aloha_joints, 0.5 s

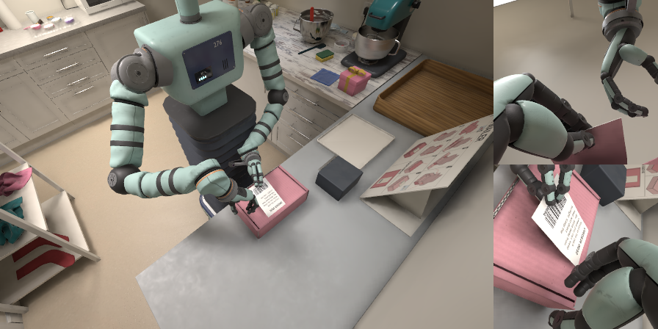R joints 29 43 -25 108 88 -99 3, 443 -206 1031, 8 -23 -97, 41 90 -18, 27, tips 13 20 104, 18 58 105, 3 59 105. L joints 22 10 -72 81 58 68 -65, 395 -101 1011, 82 -53 -24, -31 -5 -95, 0, tips 13 -34 104, 17 -42 105, 4 -44 105. Torso joints 402. Base. Camera 721 -366 1676, -50 35 -79, 65 76 -7
[0.377, 0.171, -1.261, 1.417, 1.013, 1.188, -1.130, 0.00, 0.013, -0.034, 0.104, 0.017, -0.042, 0.105, 0.004, -0.044, 0.105, 0.512, 0.750, -0.435, 1.891, 1.536, -1.722, 0.052, 0.33, 0.013, 0.020, 0.104, 0.018, 0.058, 0.105, 0.003, 0.059, 0.105, 0.402, 0.000, 0.000, 0.000]

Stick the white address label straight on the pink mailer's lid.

[0.376, 0.169, -1.263, 1.407, 1.008, 1.191, -1.124, 0.00, 0.014, -0.045, 0.100, 0.017, -0.033, 0.101, 0.004, -0.041, 0.104, 0.512, 0.750, -0.434, 1.891, 1.537, -1.721, 0.051, 0.32, 0.013, 0.019, 0.104, 0.018, 0.059, 0.105, 0.003, 0.058, 0.105, 0.402, 0.000, 0.000, 0.000]
